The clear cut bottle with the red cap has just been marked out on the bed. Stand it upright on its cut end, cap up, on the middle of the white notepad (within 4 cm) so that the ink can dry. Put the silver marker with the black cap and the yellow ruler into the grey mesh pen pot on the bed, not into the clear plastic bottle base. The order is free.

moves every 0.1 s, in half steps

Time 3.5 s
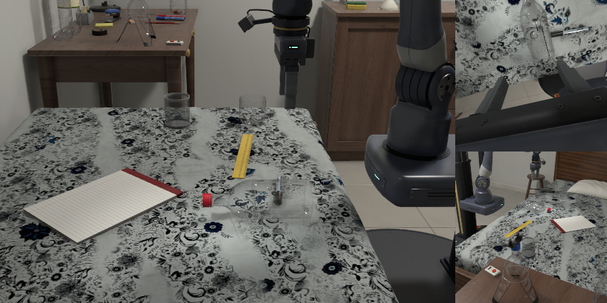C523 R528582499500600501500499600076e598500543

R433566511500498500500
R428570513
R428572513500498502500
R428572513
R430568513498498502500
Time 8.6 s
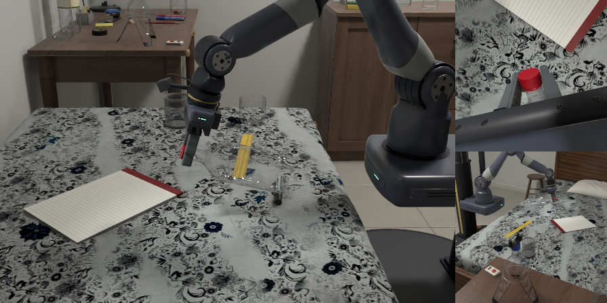C523 R477615509469595496486500599031e564518537

R448440514493490535500
R448444514493490535500
R448446514494490533500
R450450515492490533500
R451454513492490533500
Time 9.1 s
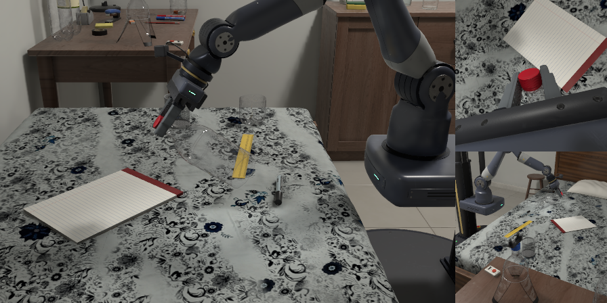C523 R463602513444582487477500597031e568513542

R453460511492490533500
R459466510492490529500
R467474510493492523500
R472480507492494519500
R476484506493496517500
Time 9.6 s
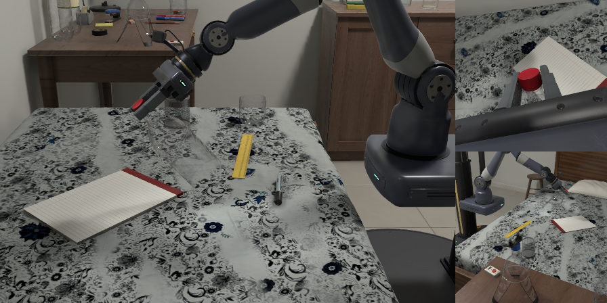C523 R451592516425562475469500595031e566514546

R483486505495496513500
R487488504498496512500
R487490506496496509500
R489492504496496509500
R489492504496498509500
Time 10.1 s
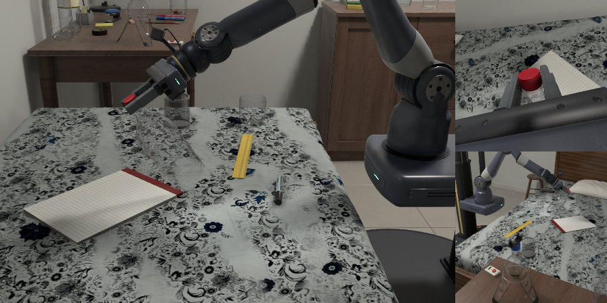C523 R446590517420552470465500594031e565515547

R489492504497498507500
R489492504496496509500
R489492504496496509500
R487492504496498509500
R485492503496496511500
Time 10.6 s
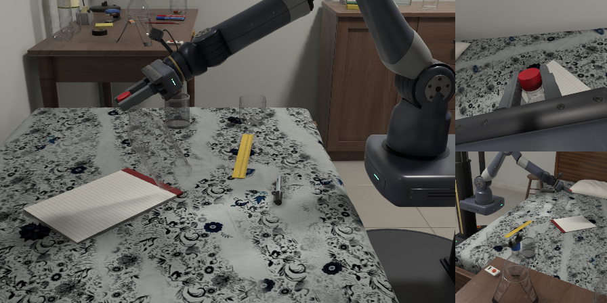C523 R443588518417544467463501593031e562517548

R485492505495496513500
R480490506495496515500
R476490508492494519500
R470490508490492522500
R465490512487492526500
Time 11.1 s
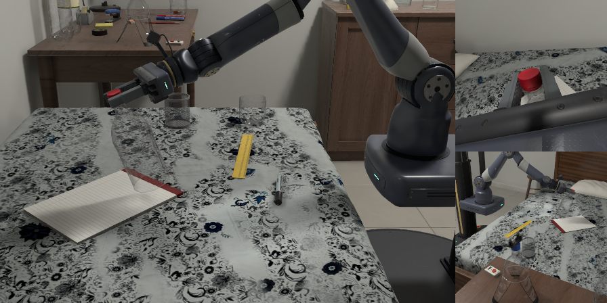C523 R436587519413528460458500591031e556522550

R467494510486490528500
R471496511486490528500
R476502510487494524500
R482506509490496518500
R489510506493496513500
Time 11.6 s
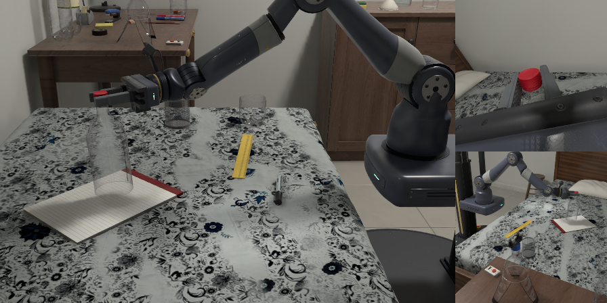C523 R428587522413503452452500588031e546533553

R493510503
hold
hold
hold
R502502500
